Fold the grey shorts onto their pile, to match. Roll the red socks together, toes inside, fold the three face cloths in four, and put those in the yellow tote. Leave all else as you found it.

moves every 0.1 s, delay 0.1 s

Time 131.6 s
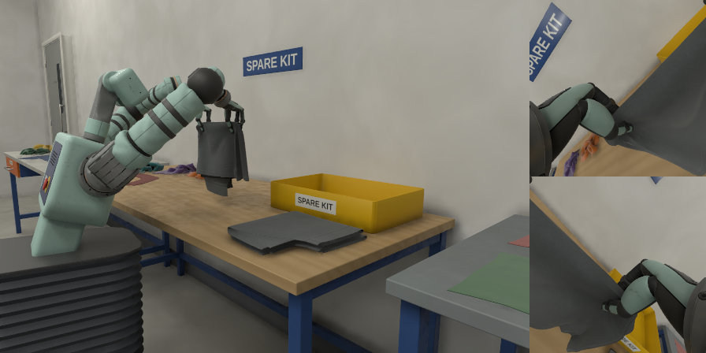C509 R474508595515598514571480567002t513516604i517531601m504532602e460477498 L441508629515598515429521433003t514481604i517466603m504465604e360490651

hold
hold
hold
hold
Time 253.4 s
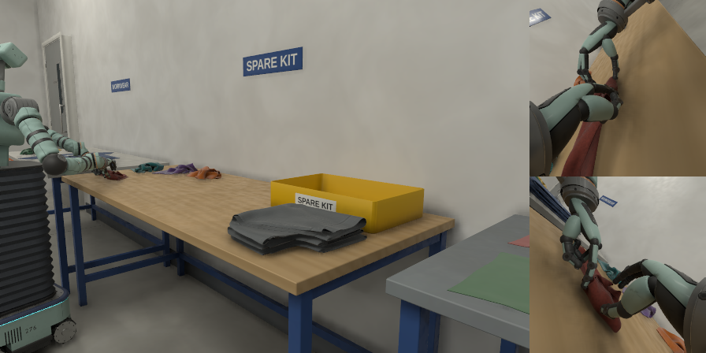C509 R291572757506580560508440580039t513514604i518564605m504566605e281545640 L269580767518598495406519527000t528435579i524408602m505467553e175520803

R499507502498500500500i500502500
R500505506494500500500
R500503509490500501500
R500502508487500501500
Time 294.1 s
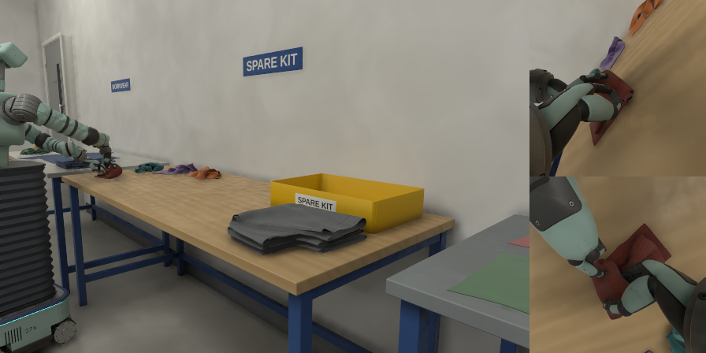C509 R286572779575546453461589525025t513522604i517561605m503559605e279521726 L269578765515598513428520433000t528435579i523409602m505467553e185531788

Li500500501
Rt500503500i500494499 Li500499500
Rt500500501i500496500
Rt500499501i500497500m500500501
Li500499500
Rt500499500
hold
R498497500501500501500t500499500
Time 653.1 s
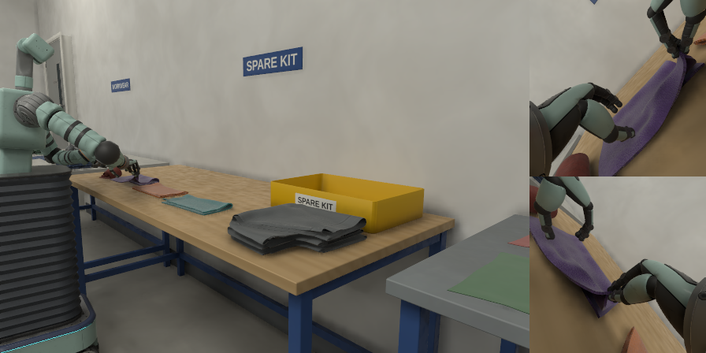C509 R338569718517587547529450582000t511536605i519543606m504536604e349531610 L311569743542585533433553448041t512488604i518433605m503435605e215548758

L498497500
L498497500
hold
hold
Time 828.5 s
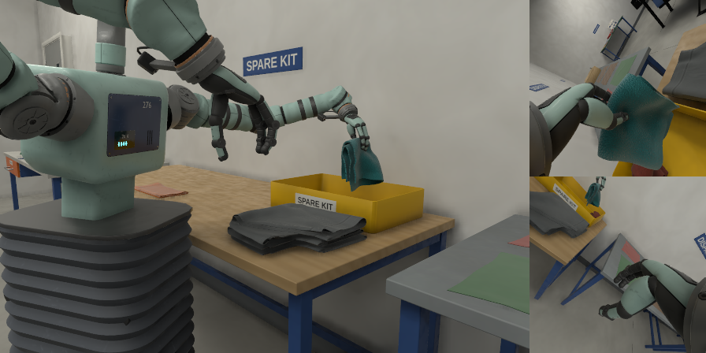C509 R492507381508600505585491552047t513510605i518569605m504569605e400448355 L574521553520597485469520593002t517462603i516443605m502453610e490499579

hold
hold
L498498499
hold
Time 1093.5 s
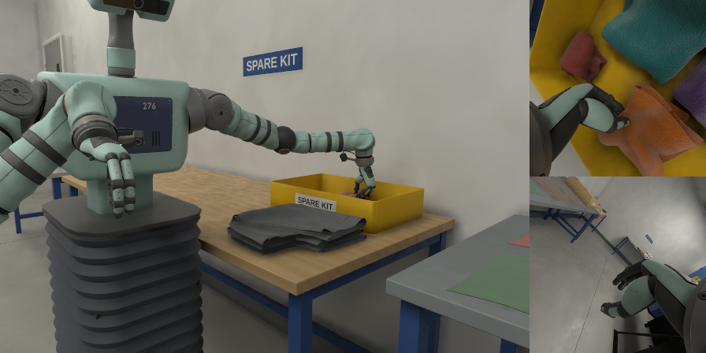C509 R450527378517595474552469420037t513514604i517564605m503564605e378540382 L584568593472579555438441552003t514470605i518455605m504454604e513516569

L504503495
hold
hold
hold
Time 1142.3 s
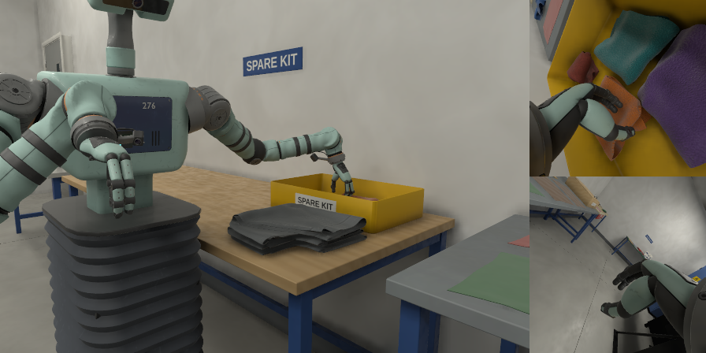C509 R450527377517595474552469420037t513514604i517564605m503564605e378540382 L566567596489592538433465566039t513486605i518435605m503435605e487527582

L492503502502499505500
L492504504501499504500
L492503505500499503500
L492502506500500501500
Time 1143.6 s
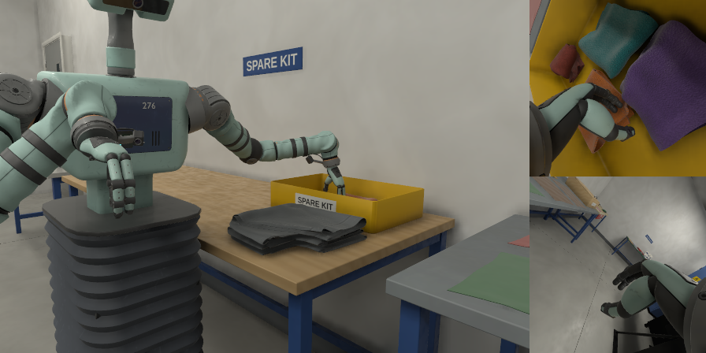C509 R450527378517595474552469420037t513514604i517564605m503564605e378540382 L560571600481590540436458564039t513486605i518435605m503435605e485526584

L499492500
L499489500499500498500
L500487500498501497500
L501487500497501497500
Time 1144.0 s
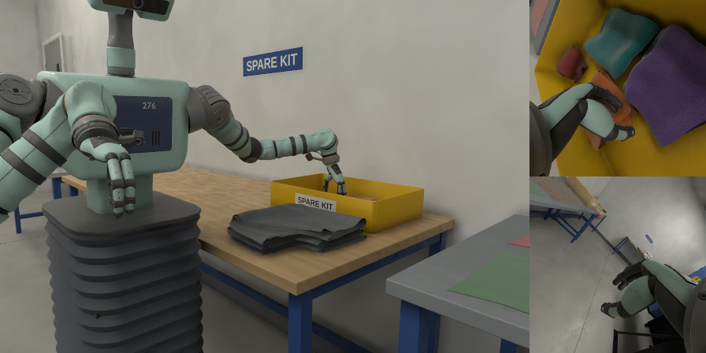C509 R450527378517595474552469420037t513514604i517564605m503564605e378540382 L560568600483591538435461565039t513486605i518435605m503435605e484525585

L504486499497501496500
L506485498497501496500
L508483497497500496500
L510483496497500496500
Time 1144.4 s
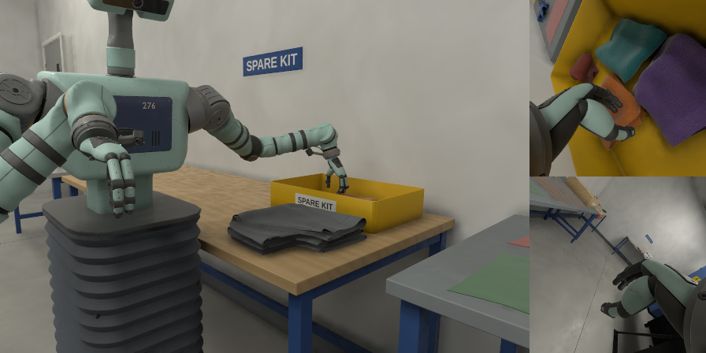C509 R450527378517595474552469420037t513514604i517564605m503564605e378540382 L562563600488593535434466567039t513486605i518435605m503435605e484524585

L509485496498501496500
L507488497499501497500
L503493498
L500497499
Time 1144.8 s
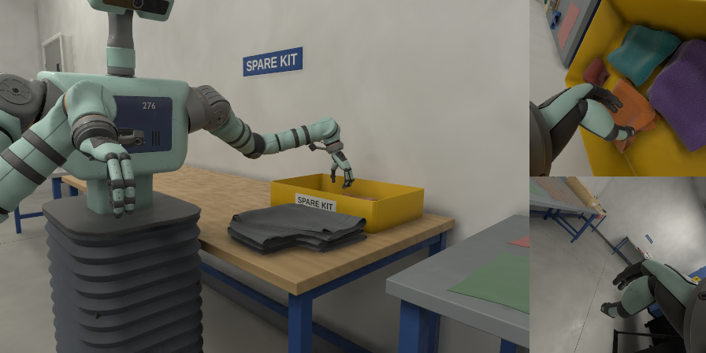C509 R450527378517595474552469420037t513514604i517564605m503564605e378540382 L567558598493595532433472569039t513486605i518435605m503435605e487522585

hold
hold
L501498494t500504500i500496500m500496500e503504497
L504497486499500500500
L507497478499500501500
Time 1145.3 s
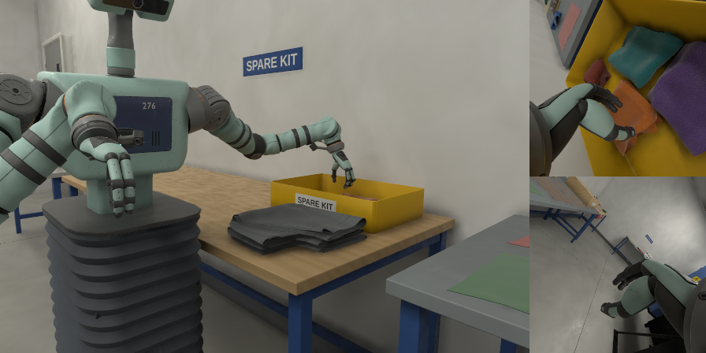C509 R450527378517595474552469420037t513514604i517564605m503564605e378540382 L567557597494595532433472569040t513487605i518434605m503434605e487522585

L509498473499500502500
L509498471498500501500
L509498471498500501500
L508498471498500501500
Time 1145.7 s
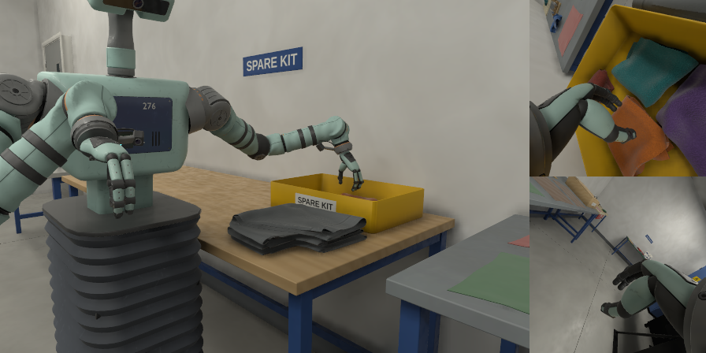C509 R450527377517595474552469420037t513514604i517564605m503564605e379540382 L572557584492595530433472569046t513490605i518431605m503431605e491523583

L506498471498500501500
L505498472498500501500
L505498472498500502500e511502492
L505499471498500502500
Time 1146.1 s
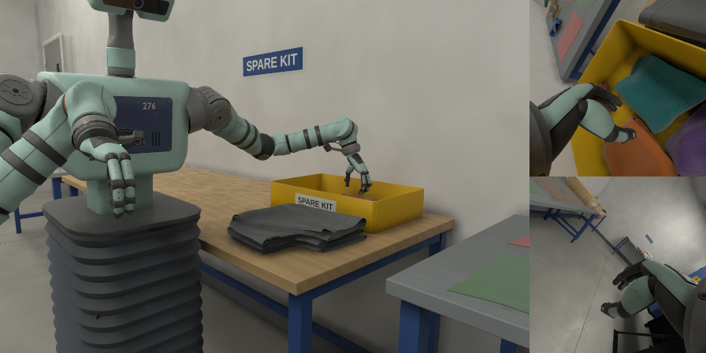C509 R450527378517595474552469420037t513514604i517564605m503564605e379540382 L576557571489595528434472570046t513490605i518431605m503431605e495522581

L504502471498500502500
L503505472498500503500
L502508472498500503500
L501510472498500502500
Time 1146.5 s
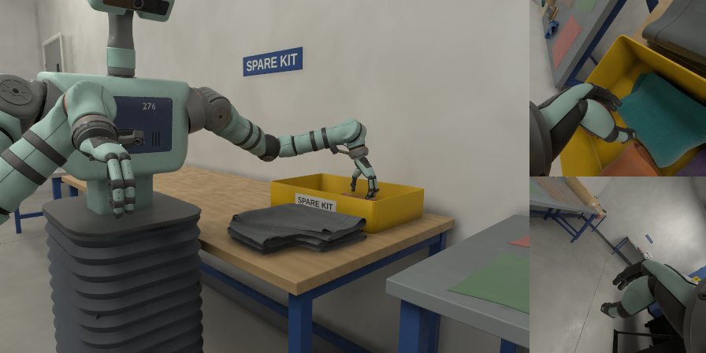C509 R450527377517595474552469420037t513514604i517564605m503564605e379540382 L577559560486595526435471570046t513490605i518431605m503431605e500523577

L500511473498500502500
L500510478498500502500
L499507484
L498503492499500501500
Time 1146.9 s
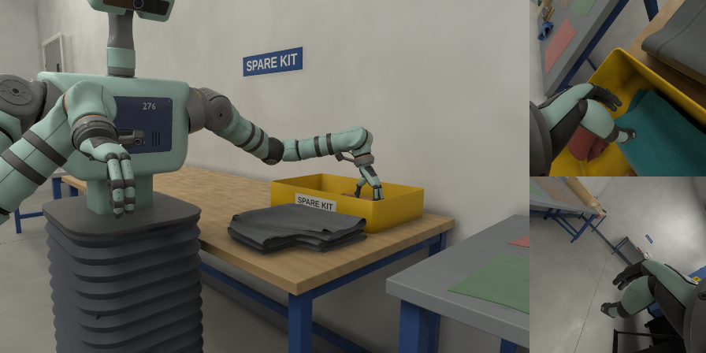C509 R450527377517595474552469420037t513514604i517564605m503564605e379540382 L578565548482595524436470571046t513490605i518431605m503431605e503526573

hold
hold
hold
L499501498t500502500i500498500m500499500
L499504496
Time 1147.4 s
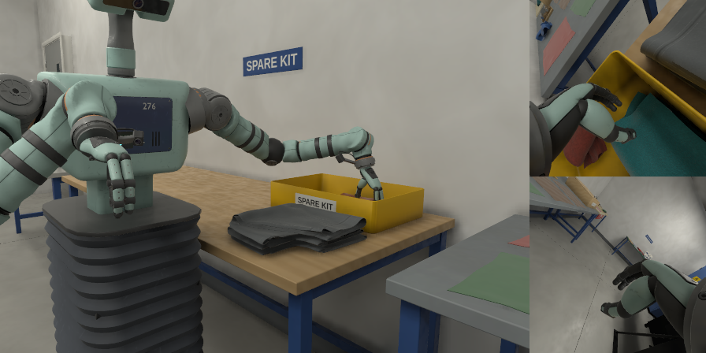C509 R450527378517595474552469420037t513514604i517564605m503564605e379540382 L578565547481595523436470571046t513490605i518431605m503431605e504526572

L498507495500500499500i500499500e498509494
L497510494
L497510495
L498509497499500500500
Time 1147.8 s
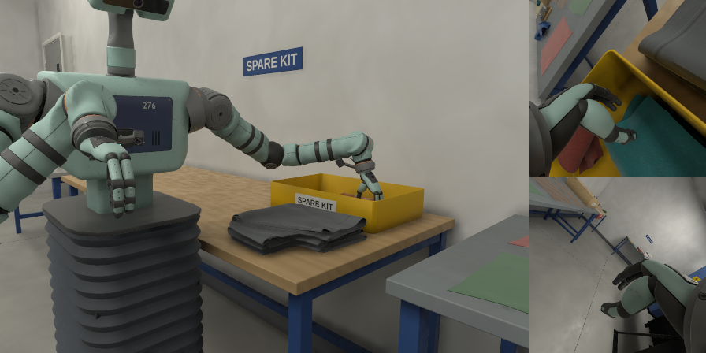C509 R450527377517595474552469420037t513514604i517564605m503564605e378539382 L578569544482596523436471571049t513491605i518430605m503430605e503529570

L498507498
L498507499
L498506500
L498505500499500499500
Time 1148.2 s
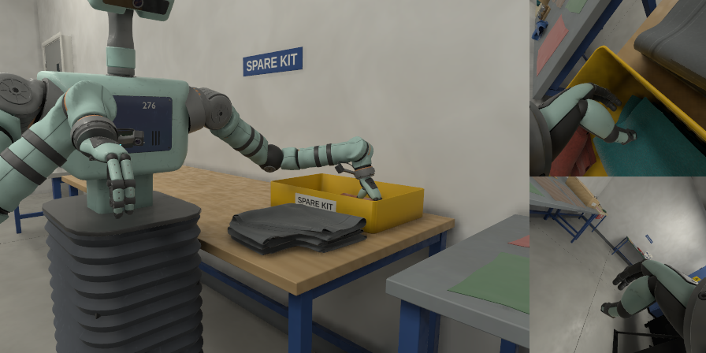C509 R450527377517595474552469420037t513514604i517564605m503564605e378539382 L578574543482596522436471571049t513492605i518430605m503430605e502531569

L499503500
L499502500
hold
hold
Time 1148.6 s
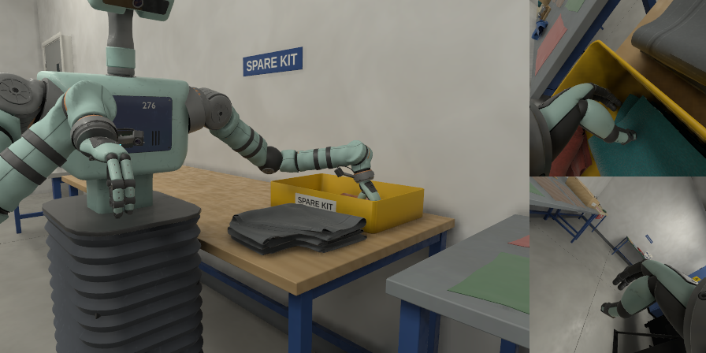C509 R450527378517595474552469420037t513514604i517564605m503564605e378539382 L578576543482596521436472572049t513492605i518430605m503430605e502533569

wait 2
L498498501501500501500t500495500i500505500m500505500
L497499501502500502500
L497499502502500502500i500505500m500505500
L498499502502500502500t500496500i500505500m500505500
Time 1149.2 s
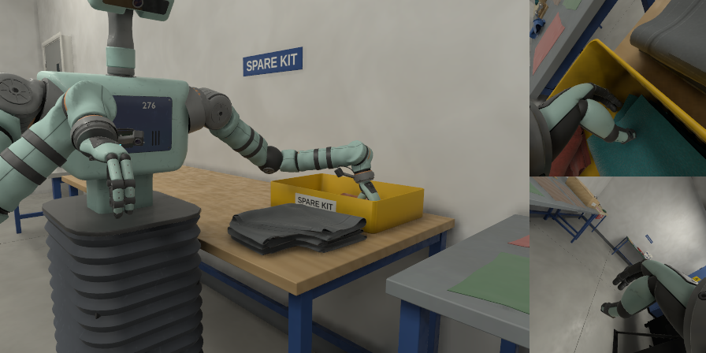C509 R450527377517595474552469420037t513514604i517564605m503564605e378539382 L577576543481595523436470571043t513489605i518433605m503433605e502532569

L498499502503500502500t500496500
L497499502503500502500t500496500i500503500
L497498501502500502500i500502500
L497498501502500502500t500491498i500506499m500504499
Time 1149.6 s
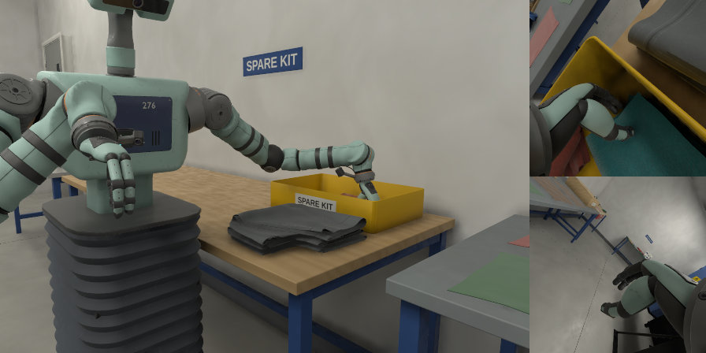C509 R450527377517595474552469420037t513514604i517564605m503564605e378539382 L576576544478594526437466570035t513485605i518438605m503438605e503531569

L498498501t501485497i499510498m500506499
Lt501485497i499510498m500506499
Lt501492498i500505499
Lt500499500i500502500m500503500
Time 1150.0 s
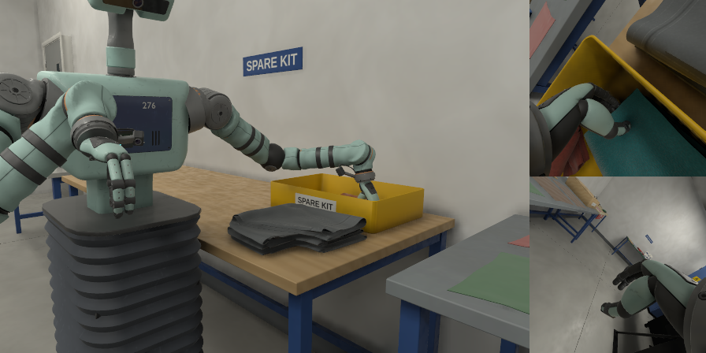C509 R450527378517595474552469420037t513514604i517564605m503564605e378539382 L576576545476593528438463569016t513474603i517447604m503443604e504530569

Lt500502501i500500501
Lt499503502
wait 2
Lm500501500
Lt500501500m500501501
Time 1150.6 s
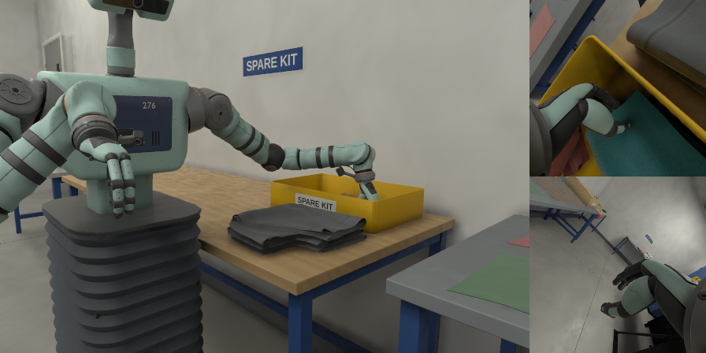C509 R450527377517595474552469420037t513514604i517564605m503564605e378539382 L576576545476593528438463569015t513475604i517447605m503446604e504530569

Lt500496499i500503500m500503500
L498498501498500499500t501490497i500507498m500504499
L498497502498500498500t501486495i500510497m500506498
L498497502498500497500t501487496
L497497501498500498500i500507498
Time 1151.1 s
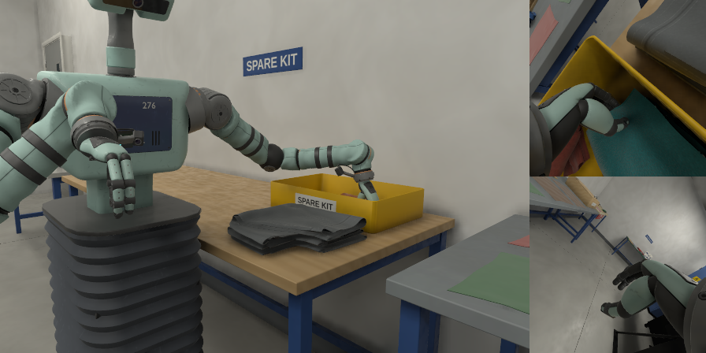C509 R450527378517595474552469420037t513514604i517564605m503564605e378539382 L576576545478594526437466570005t513469602i517452604m503451604e503531569

L497497500497500498500m501503500
L498497501497500498500t501490497i500508498
L498497501498500498500m500504499
L498497501498500498500t501489496i499509497m500504498
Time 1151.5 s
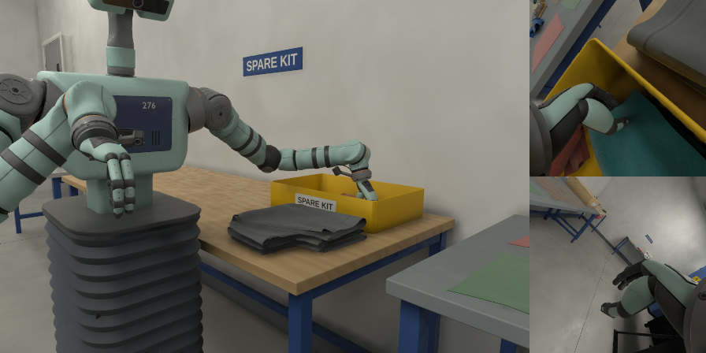C509 R450527377517595474552469420037t513514604i517564605m503564605e378539382 L575575545481596522437471571004t514468603i518452604m504452604e501532570

L498497501498500498500t501488496m500505499
hold
L498498500499500499500
Li500509497m500505498
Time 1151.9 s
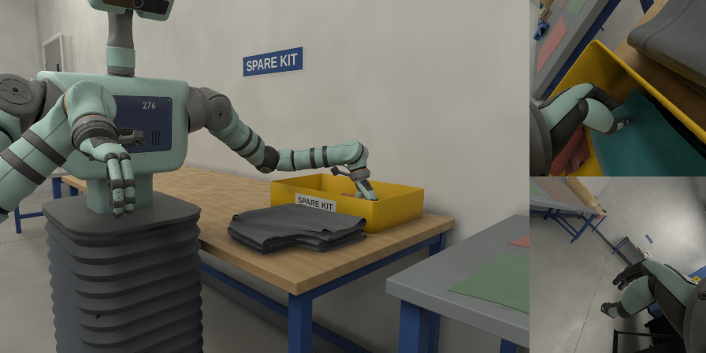C509 R450527378517595474552469420037t513514604i517564605m503564605e378539382 L575575545483596520436474572003t513468603i517453605m504453605e499532571

L498499501500500500500t501487496i500510497
Lt501487495
L499498500t501486495m500505498
Li499510496m500506498
hold
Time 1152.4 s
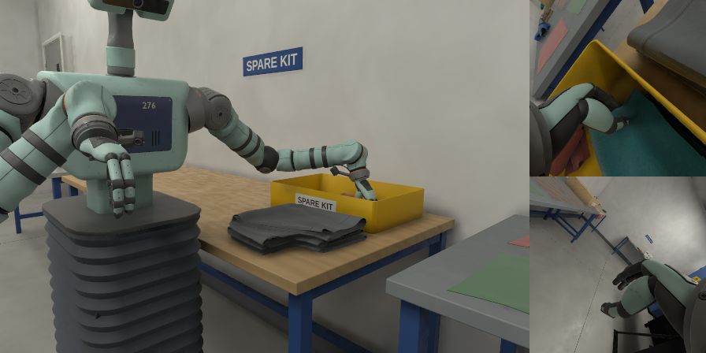C509 R450527377517595474552469420037t513514604i517564605m503564605e378539382 L575575546483597520436474572003t513469604i518454605m503453605e499533571

L500498499
L501498497t501485495i499511496
L503498496
L504497495
L504497495t501484494m501506497
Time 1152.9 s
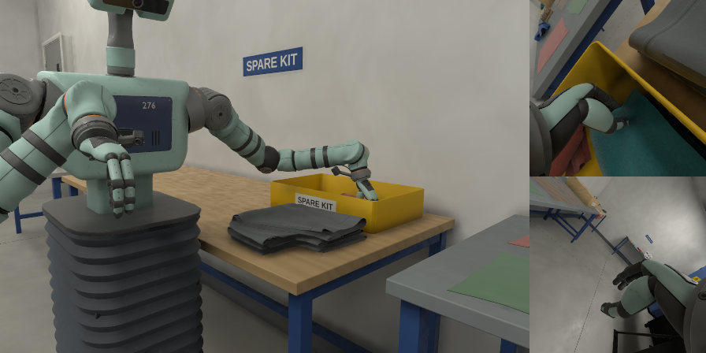C509 R450527378517595474552469420037t513514604i517564605m503564605e378539382 L576575545483597520436474572002t513469604i517454605m503454605e500532570

L504497495i500511495
L504497495
L503497495
L502497495
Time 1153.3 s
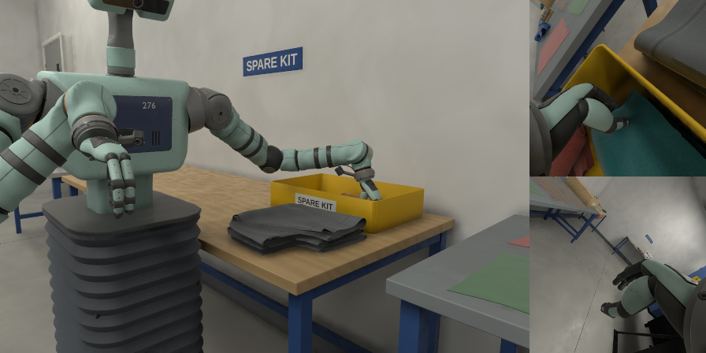C509 R450527377517595474552469420037t513514604i517564605m503564605e378539382 L578574542483596520436474572002t513469604i517454605m503454605e502532569

L501497497
L500498499
hold
hold
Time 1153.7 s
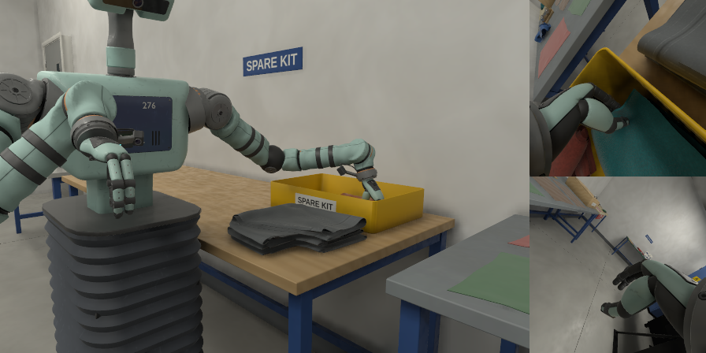C509 R450527377517595474552469420037t513514604i517564605m503564605e378539382 L580574541483596520436474572002t513469604i517454605m503454605e503532568

hold
L498495501
L497491502500500499500
L496488503e497500503
L495485505499500499500
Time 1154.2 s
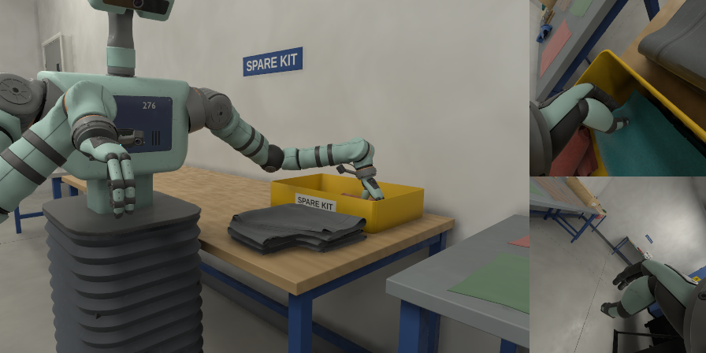C509 R450527377517595474552469420037t513514604i517564605m503564605e378539382 L579572541484597520436474572002t513469604i517454605m503454605e503531569

L495484506499500498500
L494484506499500498500
L494485506498500498500
L494485507498500497500
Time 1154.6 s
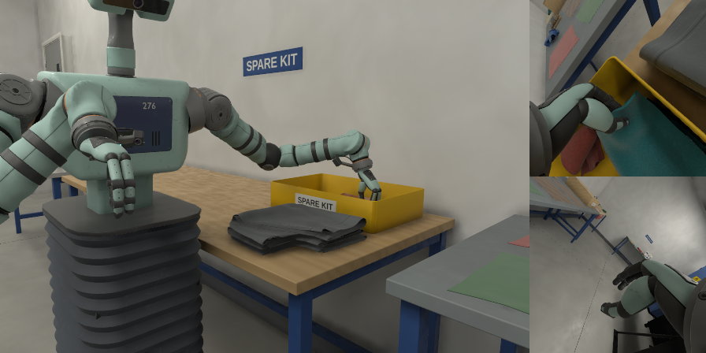C509 R450527378517595474552469420037t513514604i517564605m503564605e378540382 L577566544486597518435477572002t513469604i517454605m503454605e501530572

L493485507498500497500
L492486507498500498500
L492487508498500498500
L492487509498500498500
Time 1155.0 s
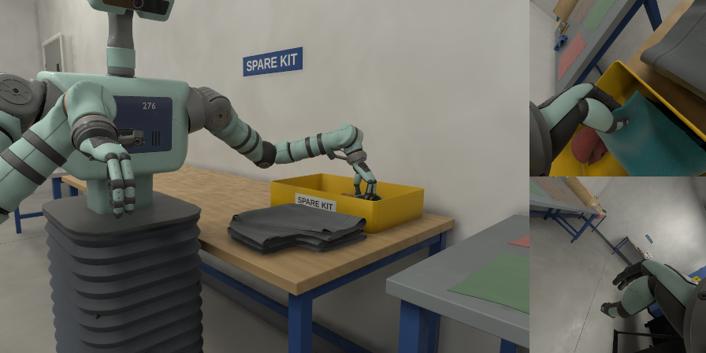C509 R450527378517595474552469420037t513514604i517564605m503564605e378540382 L575561547490598515434482573002t513469604i517454605m503454605e497529575

L492488509498500498500
L491489510497501497500
L490489510497501497500
L490490510497500498500
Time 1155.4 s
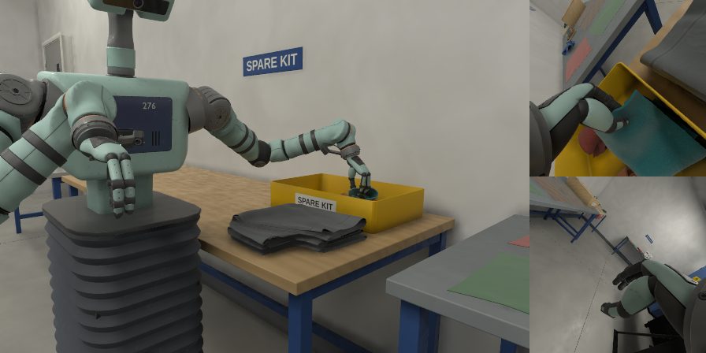C509 R450527378517595474552469420037t513514604i517564605m503564605e378540382 L571556551495599511434488574002t513469604i517454605m503454605e492528579

L490491511498500498500
L489492511498500498500e489504503
L489493511497500498500
L489493511497500498500
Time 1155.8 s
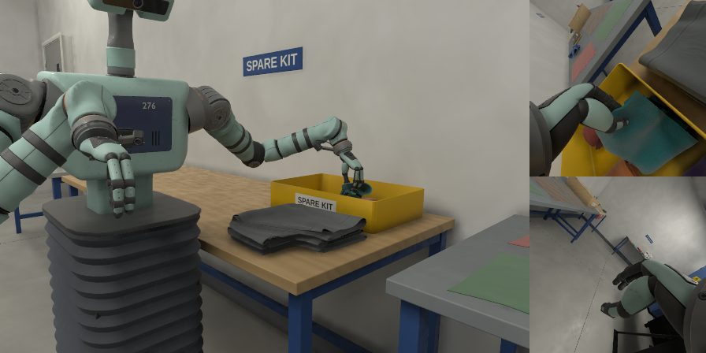C509 R450527378517595474552469420037t513514604i517564605m503564605e378540382 L567553555498600508434493574002t513469604i517454605m503454605e487529581

L488494512497500498500
L488495512498500498500
L489497512498500498500
L489499512
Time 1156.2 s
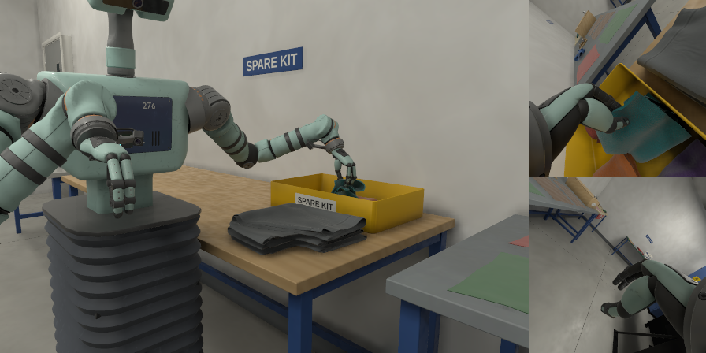C509 R450527378517595474552469420037t513514604i517564605m503564605e378540382 L563551560501600504433498575002t513469604i517454605m503454605e481530583

L489500512499500499500
L489500511499500499500
L490500509499500499500
L493500506499500499500
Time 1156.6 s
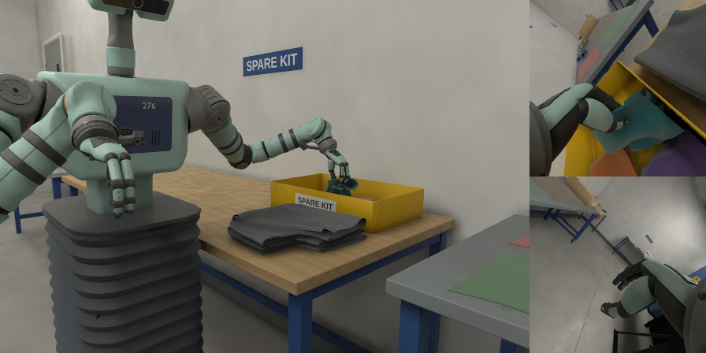C509 R450527378517595474552469420037t513514604i517564605m503564605e378540382 L559552565503600502433500575002t513468604i517454605m503454605e476531584

L496499504
hold
hold
hold
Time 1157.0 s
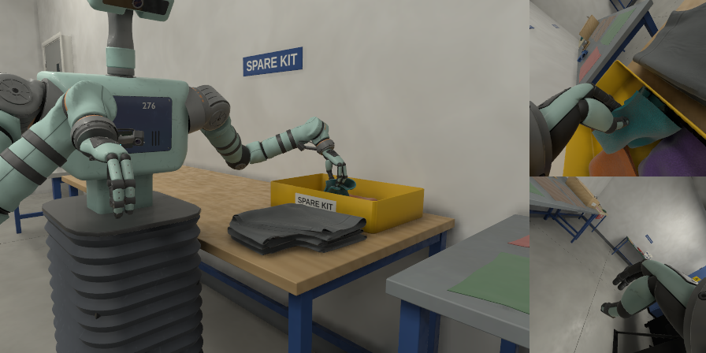C509 R450527378517595474552469420037t513514604i517564605m503564605e378540382 L558552567503600501433501575002t513468604i517454605m503454605e474531584

hold
hold
hold
hold
L499498499501500501500
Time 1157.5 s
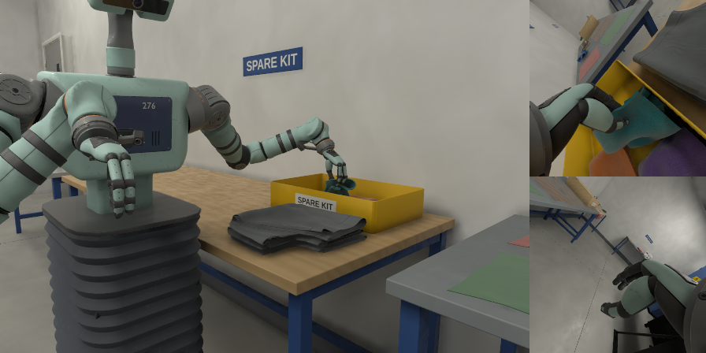C509 R450527378517595474552469420037t513514604i517564605m503564605e378540382 L558552567503600501433501575002t513468604i517454605m503454605e474531584

L500498498503500503500
L501499498505500505500
L502499497506500507500e512490503
L502499497507500507500
